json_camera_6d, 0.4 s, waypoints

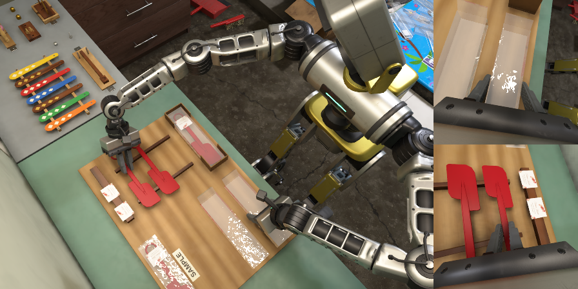R -287 74 1117, 8 88 48, -72 38 -58, 14. L 130 201 1075, -36 5 93, 77 -55 33, 62. Base. Camera 1065, 4 -46 -88
{"right": {"position": [-0.287, 0.074, 1.117], "rotation": [0.688, 0.299, -0.661, -0.721, 0.379, -0.579], "gripper": 0.014}, "left": {"position": [0.130, 0.201, 1.075], "rotation": [-0.531, -0.833, -0.155, 0.768, -0.550, 0.326], "gripper": 0.062}, "base": [0.000, 0.000, 0.000]}

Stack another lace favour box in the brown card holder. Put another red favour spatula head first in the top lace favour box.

{"right": {"position": [-0.284, 0.069, 1.108], "rotation": [0.689, 0.299, -0.661, -0.721, 0.380, -0.579], "gripper": 0.010}, "left": {"position": [0.129, 0.195, 1.065], "rotation": [-0.531, -0.833, -0.154, 0.769, -0.550, 0.326], "gripper": 0.058}, "base": [0.000, 0.000, 0.000]}
